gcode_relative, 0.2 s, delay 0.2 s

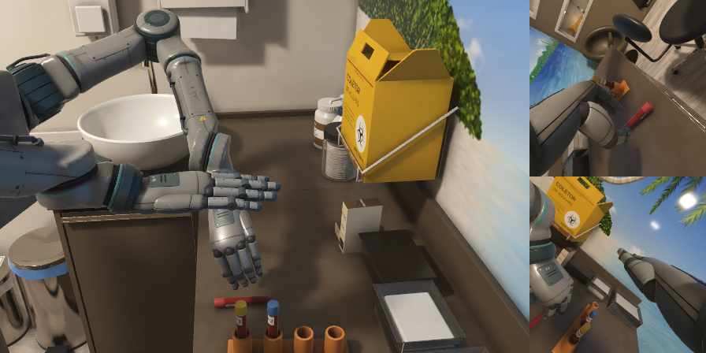R 512 24 242, 42 22 -88, 78 41 47, 27, tips 55 103 75, 27 140 92, 4 150 97, -17 141 93, -39 120 81. L 497 131 69, 25 10 -96, -36 93 1, 34, tips 15 -23 122, 21 -72 123, 4 -72 123, -12 -73 120, -28 -75 107. Camera 734 -501 644, -24 84 -49, 96 28 0

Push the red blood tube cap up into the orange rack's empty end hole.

T2 G91 G1 X-9.5 Y-9.3 Z-19.9 A0.0 B0.0 C0.0 S33.8
